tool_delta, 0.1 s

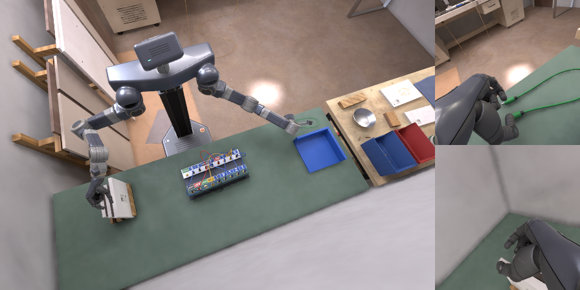R -500 956 62, 46 65 -61, -80 -1 -60, 15, tips 15 26 125, 16 68 125, 6 43 74, -10 40 66, -21 39 60. L 519 1219 608, 34 94 4, 9 1 -100, 14, tips 17 -26 107, 18 -68 108, 7 -44 74, -10 -40 66, -22 -39 60. Base. Camera 2131, 1 94 35, 100 -1 0

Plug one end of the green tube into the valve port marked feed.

R500499499500500500501t500500500i500500500m500500500r500500500l500500500 L495500515499500500501t501501500i500500500m500500500r500500500l500500500 B500500500
